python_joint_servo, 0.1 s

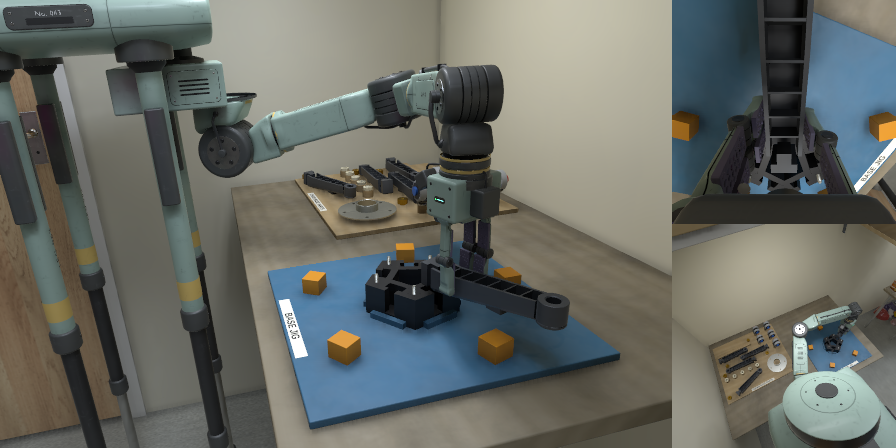R joints 20 104 87 82 -104 -95 -30, 492 -511 102, 0 0 -100, -96 -29 0, 36. Torso joints 600. Base. Camera 181 -1066 419, 23 91 -35, 96 -26 -6
arm.servo_j([0.356, 1.815, 1.514, 1.426, -1.809, -1.659, -0.526])
arm.gripper.move(0.036)
torso.move(0.600)
base.move(0.000, 0.000, 0.000)

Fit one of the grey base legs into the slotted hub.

arm.servo_j([0.354, 1.811, 1.515, 1.431, -1.804, -1.655, -0.529])
arm.gripper.move(0.000)
